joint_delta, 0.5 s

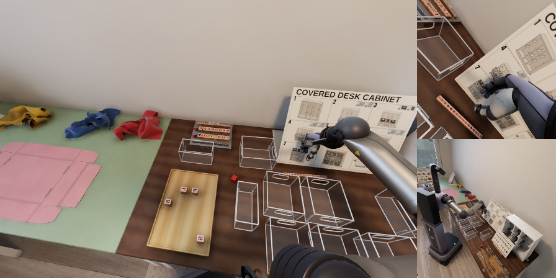R joints 109 113 74 110 72 70 -154, 348 -482 108, -16 8 -98, 89 -43 -17, 23, tips 12 21 104, 20 57 105, 5 57 105, -8 34 55. Torso joints 702. Base. Head -20 49. Camera 123 -30 612, 62 -22 -76, -34 -94 0

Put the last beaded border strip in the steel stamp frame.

R499594539476539524363499t500500500i500500500m500500500r500500500 B500500500 E501500
